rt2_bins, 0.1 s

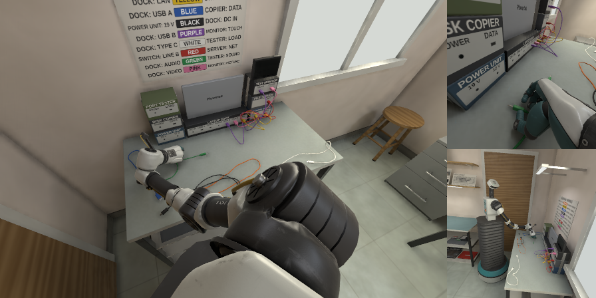R 555 -394 811, 45 -21 -87, -42 -91 0, 8, tips 17 31 107, 18 64 108, 7 44 75, -10 40 66, -21 39 60. Base. Head -56 48. Camera 42 -69 1496, 36 -55 -75, -83 -56 1

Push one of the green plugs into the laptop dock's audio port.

0 128 128 126 128 128 128 233 128 128 128 128 128 128 128 128 128 128 128 128 128 128 128 128 128 128 128 128
